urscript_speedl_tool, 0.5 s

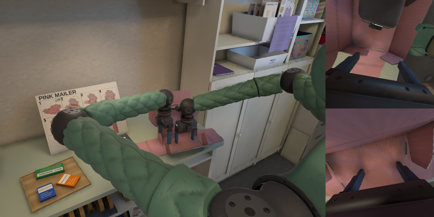R 154 767 1034, 0 100 0, 93 0 36, 90. L 38 696 961, 5 99 -10, 37 -11 -92, 109. Base. Camera 782, 2 49 87, 100 -4 0

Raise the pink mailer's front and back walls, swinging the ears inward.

speedl(in_tool([0.000, 0.001, 0.000, 0.00, 0.00, 0.00]), a=5) # right
rq_move(46) # right
speedl(in_tool([0.001, -0.041, 0.004, 0.13, -0.02, 0.01]), a=5) # left
rq_move(99) # left
set_base([0.000, 0.000, 0.000])
